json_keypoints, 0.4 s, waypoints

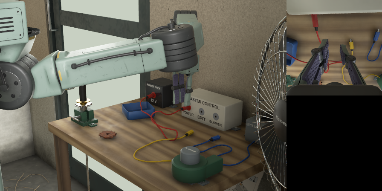R 787 31 98, -1 1 -100, -5 -100 -1, 25. Base. Camera -125 -869 520, 61 73 -30, 77 -64 -2
{"arm": {"points": [788.0, 30.1, 218.0, 787.8, 53.7, 98.2, 785.7, 8.3, 97.8]}, "base": [0.0, 0.0, 0.000]}

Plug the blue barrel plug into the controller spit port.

{"arm": {"points": [773.2, -109.6, 178.0, 774.9, -86.3, 58.1, 771.5, -131.7, 57.9]}, "base": [-0.1, -0.1, 0.000]}
